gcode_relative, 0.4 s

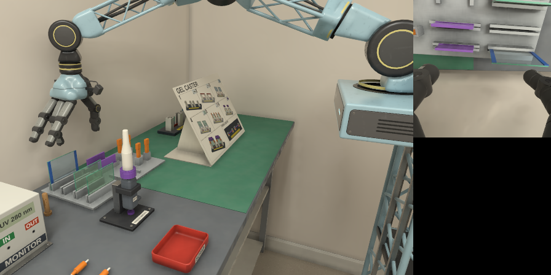R 898 225 154, 0 0 -100, 9 100 0, 115, tips 0 -70 176, 30 124 157, 0 68 178, -30 124 157. Base. Camera 245 932 468, 30 -89 -34, -94 -33 3

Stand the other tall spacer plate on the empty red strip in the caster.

G91 G1 X6.8 Y56.0 Z-11.6 A0.0 B0.0 C0.0 S115.4
